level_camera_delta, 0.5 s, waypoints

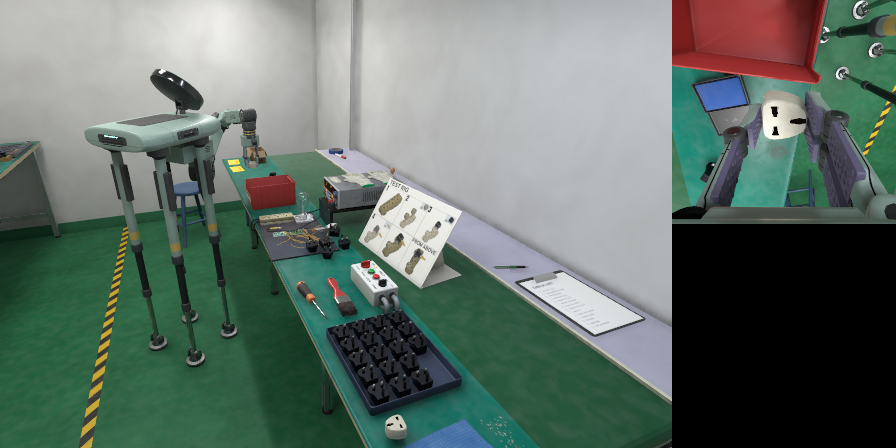R -444 585 2084, -1 100 1, -88 0 -48, 40. Base. Camera 781, 0 41 91, 100 0 0

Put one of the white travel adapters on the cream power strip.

R587490372500596501491 B500500500
